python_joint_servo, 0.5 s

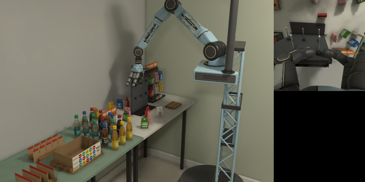R joints 24 47 23 107 -31 32 -57, 693 -66 1085, 0 1 -100, 24 97 1, 20, tips 0 -23 158, 30 124 158, 0 21 160, -30 122 159. Torso joints 783. Base. Camera -190 2467 1901, 32 -90 -31, -94 -33 0
arm.servo_j([0.411, 0.823, 0.395, 1.873, -0.547, 0.556, -0.988])
arm.gripper.move(0.020)
arm.move_thumb(0.000, -0.023, 0.158)
arm.move_index(0.030, 0.124, 0.158)
arm.move_middle(0.000, 0.021, 0.160)
arm.move_ring(-0.030, 0.122, 0.159)
torso.move(0.783)
base.move(0.000, 0.000, 0.000)

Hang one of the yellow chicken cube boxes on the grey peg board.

arm.servo_j([0.419, 0.728, 0.401, 2.008, -0.539, 0.515, -0.964])
arm.move_thumb(0.000, -0.022, 0.158)
arm.move_index(0.030, 0.125, 0.157)
arm.move_ring(-0.030, 0.125, 0.156)
